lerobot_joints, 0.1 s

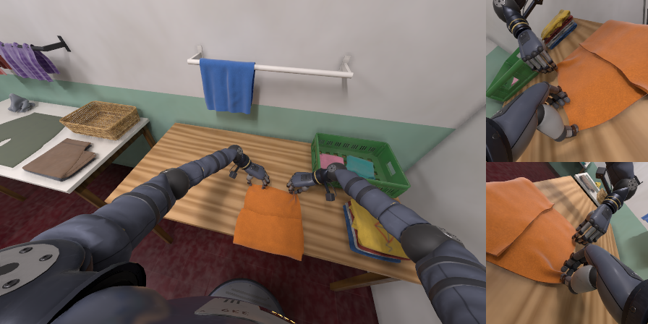R joints 54 26 -71 54 103 -56 -83, 590 -124 36, 9 4 -100, 0 100 4, 0, tips 16 41 122, 21 58 125, 4 55 124, -12 53 122, -27 55 109. L joints 54 13 -66 40 99 -60 -83, 593 61 21, 0 -5 -100, 0 100 -5, 50, tips 15 -14 124, 21 -79 125, 4 -80 125, -13 -80 122, -28 -82 109. Torso joints 784. Base. Head 14 48. Camera 127 19 714, 65 16 -74, 24 -97 0
{"right_j1.pos": 53.6, "right_j2.pos": 26.2, "right_j3.pos": -71.1, "right_j4.pos": 54.4, "right_j5.pos": 102.7, "right_j6.pos": -55.7, "right_j7.pos": -82.9, "right_grip.pos": 0, "right_thumb_x.pos": 16.0, "right_thumb_y.pos": 41.4, "right_thumb_z.pos": 122.4, "right_index_x.pos": 21.1, "right_index_y.pos": 58.2, "right_index_z.pos": 125.2, "right_middle_x.pos": 4.3, "right_middle_y.pos": 55.1, "right_middle_z.pos": 124.2, "right_ring_x.pos": -12.1, "right_ring_y.pos": 53.1, "right_ring_z.pos": 122.0, "right_little_x.pos": -27.4, "right_little_y.pos": 54.7, "right_little_z.pos": 108.9, "left_j1.pos": 53.8, "left_j2.pos": 13.1, "left_j3.pos": -66.4, "left_j4.pos": 39.8, "left_j5.pos": 98.8, "left_j6.pos": -60.4, "left_j7.pos": -83.0, "left_grip.pos": 52, "left_thumb_x.pos": 14.6, "left_thumb_y.pos": -14.5, "left_thumb_z.pos": 124.4, "left_index_x.pos": 21.1, "left_index_y.pos": -78.8, "left_index_z.pos": 125.2, "left_middle_x.pos": 4.0, "left_middle_y.pos": -79.6, "left_middle_z.pos": 125.1, "left_ring_x.pos": -12.5, "left_ring_y.pos": -79.7, "left_ring_z.pos": 121.7, "left_little_x.pos": -27.6, "left_little_y.pos": -81.5, "left_little_z.pos": 109.3, "t1.pos": 783.9, "forward.pos": 0.0, "left.pos": 0.0, "turn_left.pos": 0.0, "pan.pos": 13.9, "tilt.pos": 48.1}

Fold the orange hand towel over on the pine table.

{"right_j1.pos": 53.6, "right_j2.pos": 26.1, "right_j3.pos": -71.1, "right_j4.pos": 54.4, "right_j5.pos": 102.7, "right_j6.pos": -55.7, "right_j7.pos": -82.9, "right_grip.pos": 0, "right_thumb_x.pos": 16.2, "right_thumb_y.pos": 50.8, "right_thumb_z.pos": 118.8, "right_index_x.pos": 20.5, "right_index_y.pos": 49.8, "right_index_z.pos": 122.2, "right_middle_x.pos": 4.4, "right_middle_y.pos": 54.1, "right_middle_z.pos": 123.8, "right_ring_x.pos": -12.1, "right_ring_y.pos": 53.8, "right_ring_z.pos": 122.0, "right_little_x.pos": -27.3, "right_little_y.pos": 54.7, "right_little_z.pos": 108.9, "left_j1.pos": 53.7, "left_j2.pos": 12.6, "left_j3.pos": -66.2, "left_j4.pos": 38.7, "left_j5.pos": 98.9, "left_j6.pos": -60.4, "left_j7.pos": -83.8, "left_grip.pos": 52, "left_thumb_x.pos": 14.7, "left_thumb_y.pos": -14.1, "left_thumb_z.pos": 124.4, "left_index_x.pos": 21.1, "left_index_y.pos": -79.3, "left_index_z.pos": 125.2, "left_middle_x.pos": 4.0, "left_middle_y.pos": -79.7, "left_middle_z.pos": 125.1, "left_ring_x.pos": -12.5, "left_ring_y.pos": -80.3, "left_ring_z.pos": 121.6, "left_little_x.pos": -27.6, "left_little_y.pos": -81.4, "left_little_z.pos": 109.2, "t1.pos": 783.8, "forward.pos": -0.1, "left.pos": 0.0, "turn_left.pos": 0.0, "pan.pos": 13.8, "tilt.pos": 48.1}
